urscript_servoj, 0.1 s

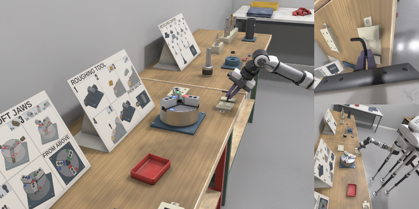R joints 100 59 -81 128 -119 85 104, 655 -218 54, 52 4 -85, -85 -9 -52, 7. Torso joints 625. Base. Camera 378 1203 688, 37 -82 -43, -91 -41 -1
servoj([1.7539, 1.0339, -1.4200, 2.2397, -2.0843, 1.4763, 1.8118])
rq_move(239)
set_torso([0.625])
set_base([0.000, 0.000, 0.0000])

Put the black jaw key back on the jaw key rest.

servoj([1.7855, 1.0043, -1.4522, 2.2320, -2.1067, 1.4739, 1.8392])
rq_move(255)
set_base([0.000, 0.000, 0.0001])
